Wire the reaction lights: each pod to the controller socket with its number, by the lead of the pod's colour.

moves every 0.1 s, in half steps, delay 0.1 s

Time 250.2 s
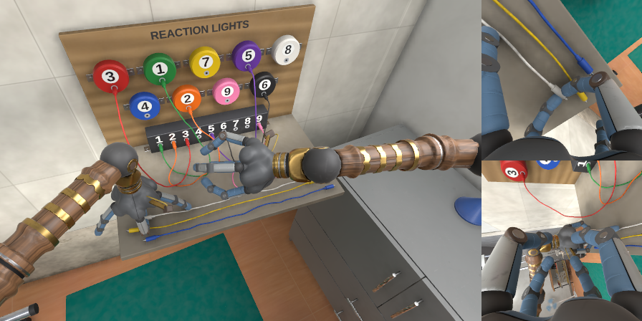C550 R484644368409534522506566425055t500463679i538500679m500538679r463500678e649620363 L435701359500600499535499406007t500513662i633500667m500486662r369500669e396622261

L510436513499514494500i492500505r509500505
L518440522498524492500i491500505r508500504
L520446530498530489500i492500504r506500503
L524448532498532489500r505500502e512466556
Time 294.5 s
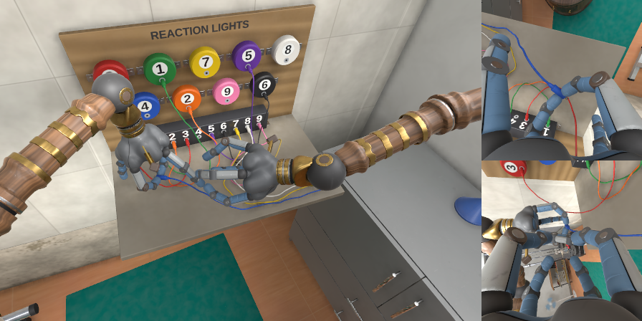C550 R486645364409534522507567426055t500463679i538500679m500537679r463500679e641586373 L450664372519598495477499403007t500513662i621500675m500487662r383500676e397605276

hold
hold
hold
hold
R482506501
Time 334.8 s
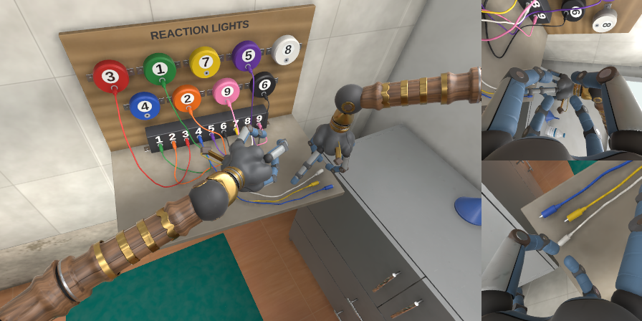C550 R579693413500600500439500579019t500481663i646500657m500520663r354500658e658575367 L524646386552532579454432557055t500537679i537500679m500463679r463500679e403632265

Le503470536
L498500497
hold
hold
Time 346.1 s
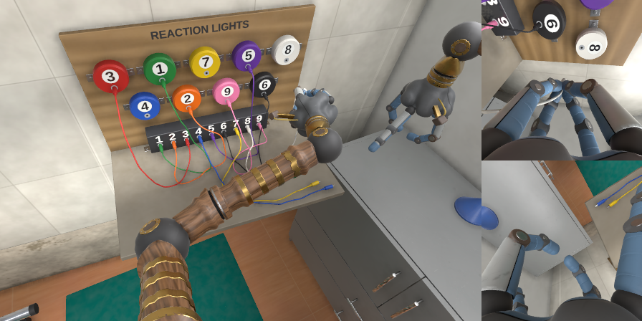C550 R627645404498600499447500585019t500481663i644500659m500519663r354500658e693545330 L556637436501524597431430518002t500512679i511501679m500490680r490501679e464643314

R518500491501502497500 L485494560521468504500
L480500561522470506500
L479502559521474504500
L482500555520478502500
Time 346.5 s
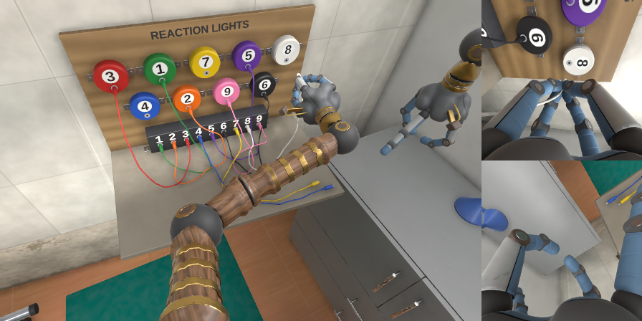C550 R634646402500600500450500587019t500481663i644500659m500519663r354500658e696544326 L554635448481512597430429495002t500512679i511501679m500490680r490501679e481639320

L483498545515486502500
L485498534508494502500
R498498497 L486498523
L491500508
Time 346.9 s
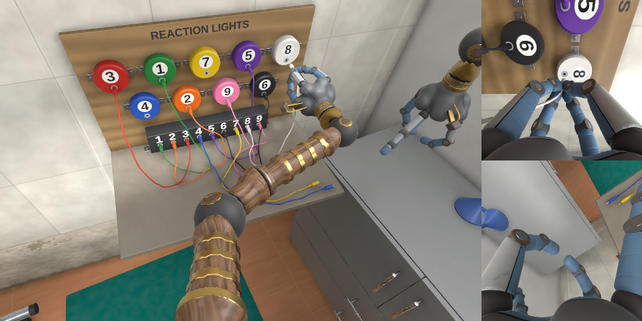C550 R634646402500600500450500587019t500481663i644500659m500519663r354500658e695544326 L550635461467500594434429476002t500512679i511501679m500490680r490501679e491635324

L496500500
R498500497
hold
hold
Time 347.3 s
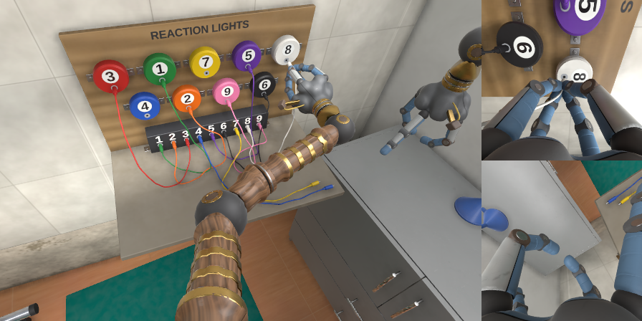C550 R634645402500600500450500587019t500481663i644500659m500519663r354500658e696543326 L549634462467500594434429476002t500512679i511501679m500490680r490501679e491634324

L499502498
L497502499
L497500502499498498500
L494500506
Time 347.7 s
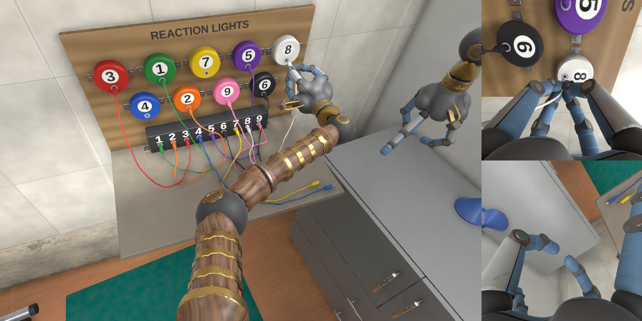C550 R634645402500600500450500587019t500481663i644500659m500519663r354500658e696544326 L549635463467500594434429476002t500512679i511501679m500490680r490501679e492634324

L494500506
L494498506
L495494503
L496492500
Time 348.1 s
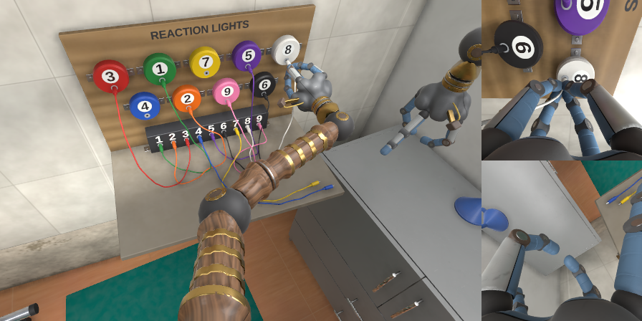C550 R634645402500600500450500587019t500481663i644500659m500519663r354500658e696544326 L548635465466500594433429476002t500512679i511501679m500490680r490501679e493633325

L492492502
L490492503
L489494509
L488496512e533472513
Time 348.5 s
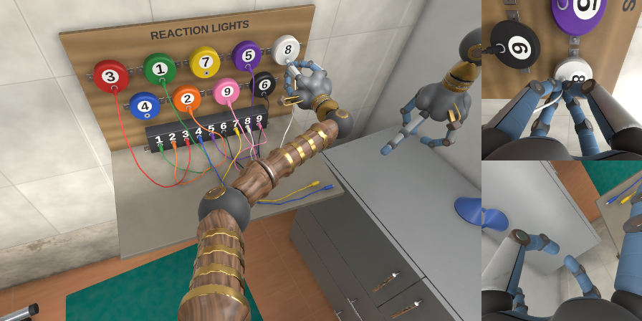C550 R634645402500600500450500587019t500481663i644500659m500519663r354500658e696544326 L548633466466500594433429476002t500512679i511501679m500491680r490501679e493632325

L487498513
L485500514
L487502513
hold
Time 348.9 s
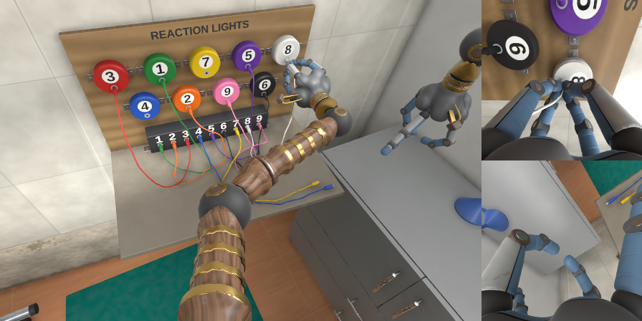C550 R634645401500600500450500587019t500481663i644500659m500519663r354500658e695544326 L547633467466500594433429476002t500512679i511501679m500491680r490501679e493630326

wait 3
L491500505r512499492
L492500502t500497497i494499495m500506495r506499495
L496500500t500506499i505499498m500494498r494499498
L498500497t500512500i512499500m500486500r488499500
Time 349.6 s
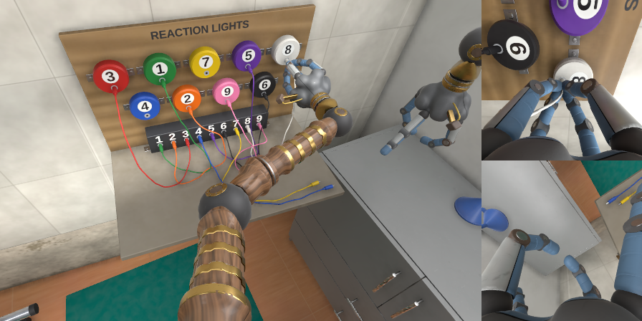C550 R634645402500600500450500587019t500481663i644500659m500519663r354500658e695544326 L547633467466501594433429476003t500512678i511500678m500490679r489501679e493630326

L500500493t500512501i514500501m500485501r487499501
R497500495 Lt500503501i505500501m500494501r495500501
R487508494500502500500 L503498486t500503501i505500501m500495501r495500501
R471518494500504500500 L506500478t500507500i508500500m500492500r492500500
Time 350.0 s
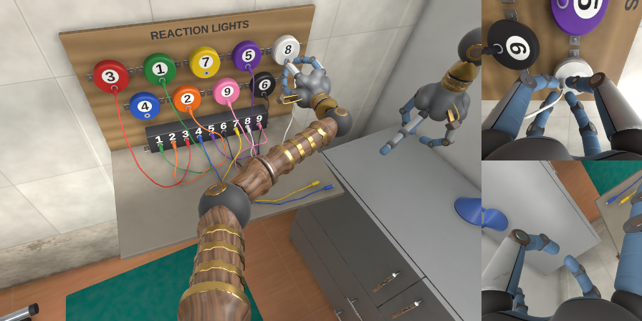C550 R633646402500600500450500587019t500481663i644500659m500519663r354500658e695543326 L547633467466500594433429476026t500523679i522500678m500478679r478500679e493630326

R447536492500504500500 L509502464500504500500t500514500i514500500m500486500r486500500
R428550489500506500500e484536540 L511502452500508500500t500512500i513500500m500487500r487500500
R416560487500506500500e478536546 L515500435497516499500
R411560488503506501500 L521500422497526499500
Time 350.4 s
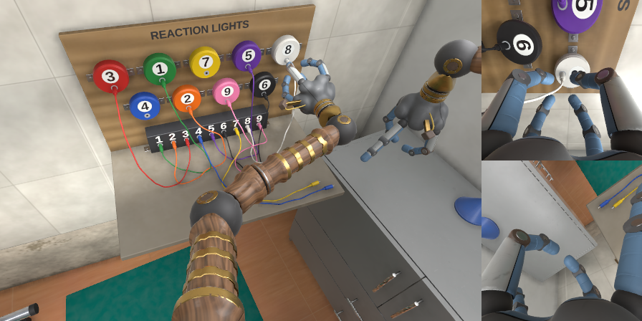C550 R623653400500600499453501588019t500481663i644500659m500519663r354500658e692547333 L550633460469501595433429479048t500535679i533500678m500467679r467500678e489634324

R410562486503506501500 L522502412500532500500
R413562487500508500500e468550552 L517502408502536499500e432534464
R413562487500508500500e462548550 L500508407502536499500e423532457
R416562487501506502500e462552546 L480512407500534500500e419536446
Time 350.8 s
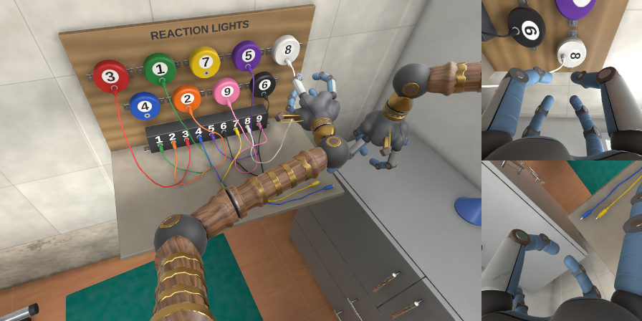C550 R602668398500600500459500591019t500481663i644500659m500519663r354500658e682555347 L555633440494502600429430497055t500537679i537500679m500463679r463500679e471644315

R423558488501506502500 L465516409500532500500e422542432
R436554489 L457516412500528500500e424534431
R454556490500502500500 L455516413500528500500
R474558495500502500500 L456514414501528502500e408486448
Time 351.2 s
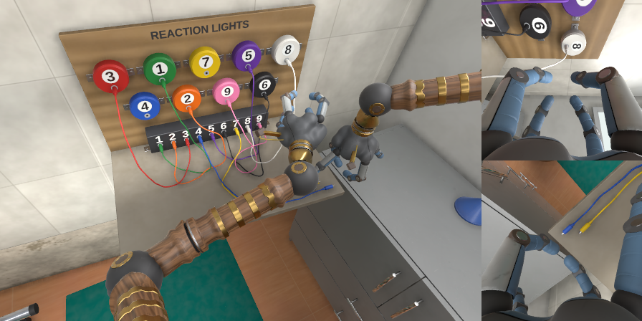C550 R586681396500600500462500592019t500481663i644500659m500519663r354500658e671564358 L549636420516502599430430513055t500537679i537500679m500463679r463500679e450653298

R489552497 L455516417497528502500e398448465
R493542497 L454516418488526507500e398426477
R498528497 L454516418481526511500e403408486
R498512497 L457514421477526512500e408388494
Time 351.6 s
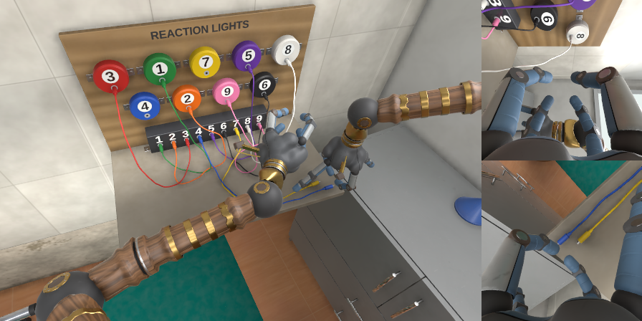C550 R584692396500600499463501593019t500481663i644500659m500519663r354500658e667572361 L540639402535508593437429530055t500537679i537500679m500463679r463500679e426647285

L456514422475526513500e414368500
L456516422475526513500
L460516429477526509500
L467512441481522507500
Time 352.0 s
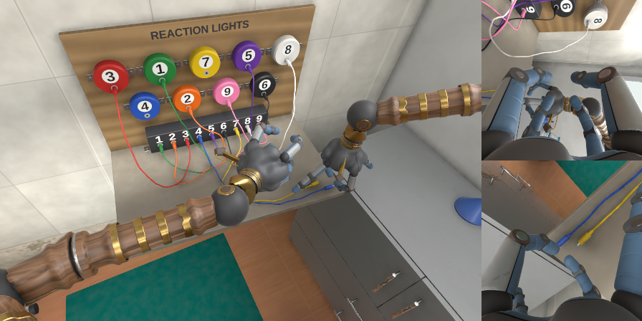C550 R584693396500600500463500593019t500481663i644500659m500519663r354500658e667573362 L532643385550526583450431552055t500537679i537500679m500463679r463500679e404623277

L475508459487516505500
L485504479493510504500
hold
hold
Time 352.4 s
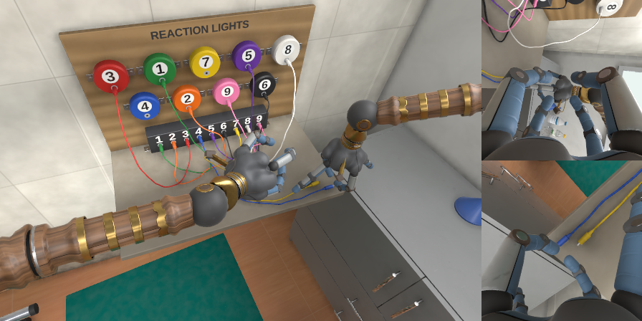C550 R584693396500600500463500593019t500481663i644500659m500519663r354500658e667573362 L528644378556534575458433562055t500537679i537500679m500463679r463500679e396606273

hold
L498502497
hold
R498504497
R501512497
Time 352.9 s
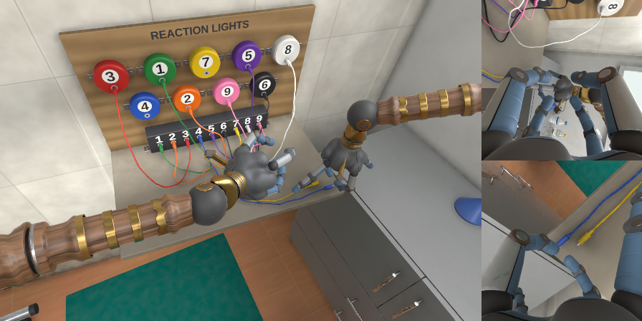C550 R584693396500600500463500593019t500481663i644500659m500519663r354500658e667573362 L528644378557534575458434562055t500537679i537500679m500463679r463500679e396605273

R501524497
R502538496
R501542497
R499536498503500501500e507528496
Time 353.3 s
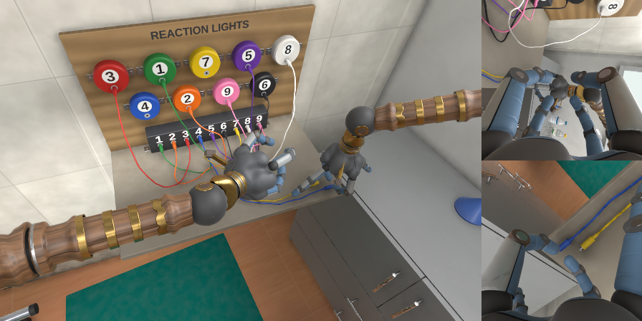C550 R585699396500600499463501593019t500481663i644500659m500519663r354500658e667577362 L528644378557534575458434562055t500537679i537500679m500463679r463500679e396605273

R498526497e510518497
R500516496
R498506497
hold
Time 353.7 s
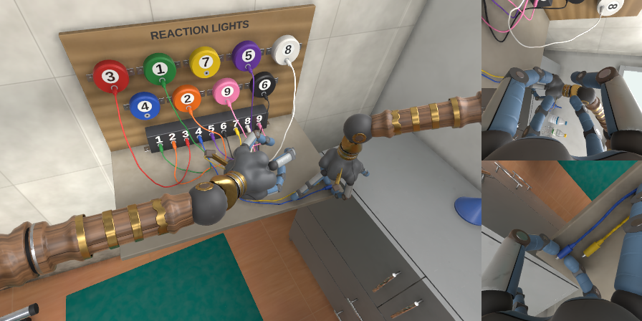C550 R585704396500600500463499593019t500481662i644500659m500519663r354500658e666581362 L528644378557534575458434562055t500537679i537500679m500463679r463500679e396604273

R499502498t500499501
Rm500501501
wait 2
Rt500504501m500496501
hold
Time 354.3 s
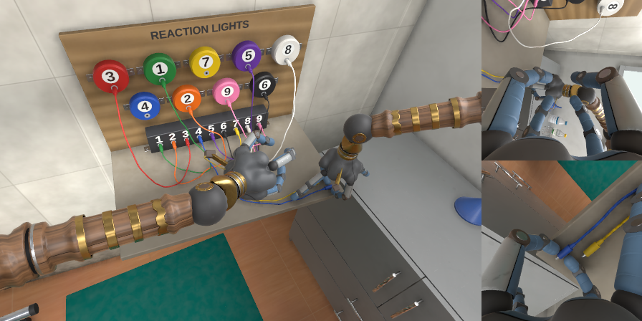C550 R585704396499600500463499593019t500481662i644500659m500519662r354500658e666581362 L528644378557534575458434562055t500537679i537500679m500463679r463500679e396605273

Rt500505500m500495500
Rt500505500m500495500
Rt500502500m500495500
Rt500502498i501500499m500496497r501500501
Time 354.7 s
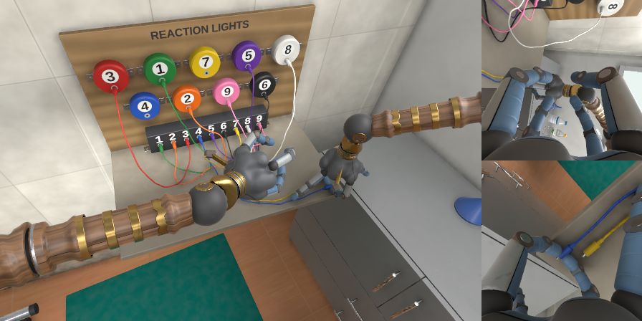C550 R585704396499600501463499593009t500486663i644500659m500515663r354500658e666581362 L528644378557534575458434562055t500537679i537500679m500463679r463500679e396605273

Rt500504495i497500502m500492493r504500504
Rt500507494i493500506m500489491r508500507
R498500497t500508495i491500507m500488492r509500507
R501496497i490500508r508500507
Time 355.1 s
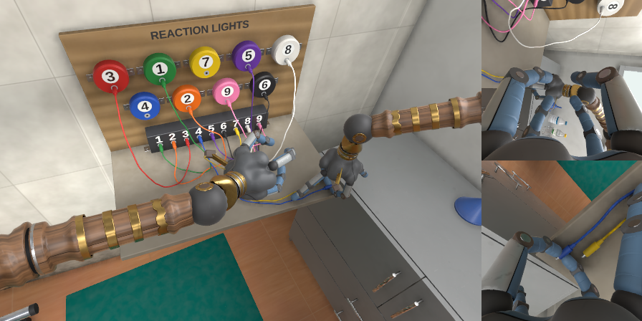C550 R584704396499600500463499593007t500487662i642500661m500513662r359500662e666581362 L528644378557534575458434562055t500537679i537500679m500463679r463500679e396605273

R501484497i490500508r508500506
R501470497r508500505
R496454498i494500504r508500505
R490438499499496498500e509462492
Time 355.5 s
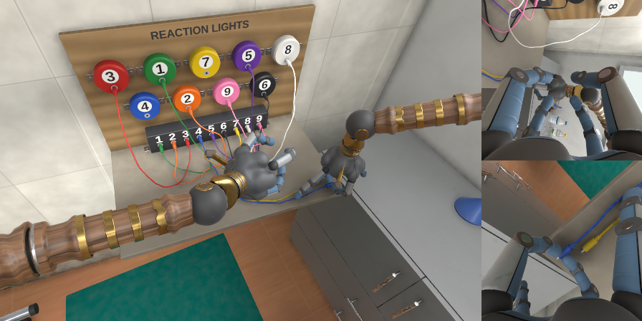C550 R585700396499600501463499593006t500487662i632500669m500513662r368500669e667579362 L528644378557534575458434562055t500537679i537500679m500463679r463500679e396605273

R477432504497490502500i499500500r507500504e504462495
R456434512495482503500e490474503
R437440519494474506500e478488511
R425442519491468508500r504500502
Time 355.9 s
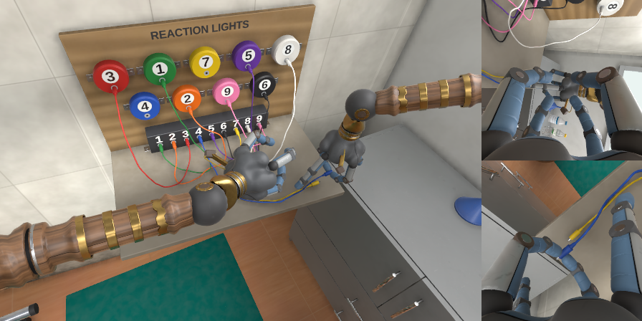C550 R580686398498600499456500590006t500487662i624500674m500513662r377500674e665570362 L528644378557534575458434562055t500537679i537500679m500463679r463500679e396605273

R423442523492466510500
R421444524492466510500
R423446523493468511500i506500496r503500501e466510518
R426448521494470510500e465506516
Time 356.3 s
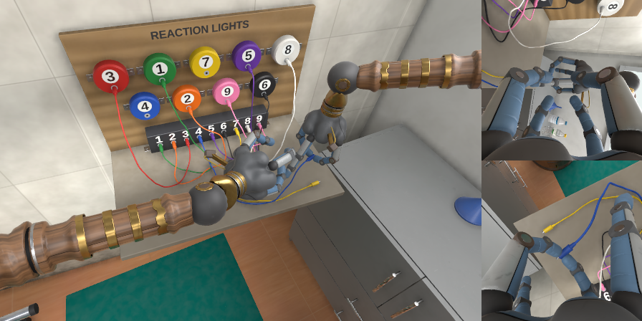C550 R561672404492599490432502574006t500487662i623500675m500513662r380500676e655570367 L528644378557534575458434562055t500537679i537500679m500463679r463500679e396605273

R442460516496474509500
R461474509497484507500r502500501
R479486503499492503500
hold
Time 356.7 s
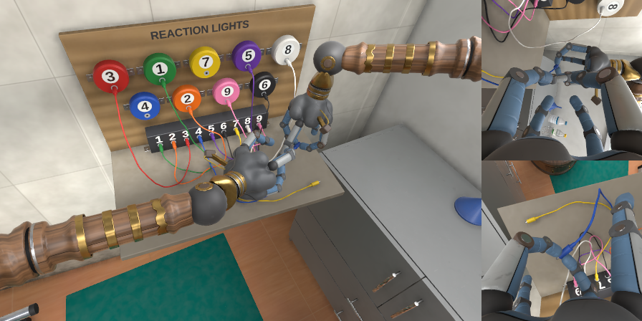C550 R550664407488598485421500562006t500487662i624500674m500513662r383500677e647570371 L528644378557534575458434562055t500537679i537500679m500463679r463500679e396605273

hold
R499500498
R499500498
L503504505
L512508516
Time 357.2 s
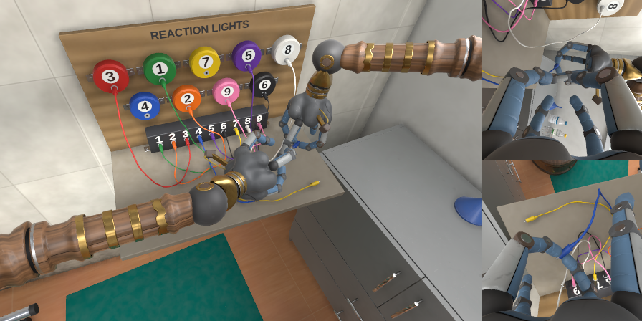C550 R550663407488598485421500561006t500487662i624500674m500513662r384500677e646570371 L528644378557534575458434562055t500537679i537500679m500463679r463500679e396605273

L527516533t500494500i495500500m500506500r505500500
L541524553t500488500i489500500m500511500r511500500
L548530562t500488500i488500500m500512500r512500500
L547532560502498499500t500494500i495500500m500506500r507500500
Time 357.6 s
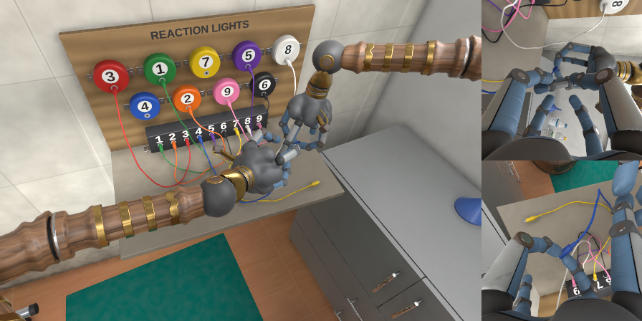C550 R550663407488598485421500561006t500487662i624500674m500513662r384500677e646570371 L534647386557534575458434562045t500531679i533500679m500467679r467500679e401608282

L538534547t500500499i495500500m500505500r506500500
L526536531t500496498i496500498m500505498r504500498
L514534520t500498500i498500500m500503500r502500500
L507532512t500498500i498500499m500503499r503500499
